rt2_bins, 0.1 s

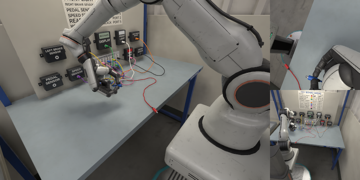R 524 42 101, -48 -74 -48, -19 62 -76, 0, tips 24 51 155, 26 77 157, 10 65 89, -14 62 79, -32 60 72. Base. Camera 89 422 422, 56 -64 -52, -76 -65 -2

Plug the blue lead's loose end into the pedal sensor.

0 130 130 129 113 115 113 254 128 128 128 128 128 128 128 128 128 128 128 128 128 128 128 128 128 128
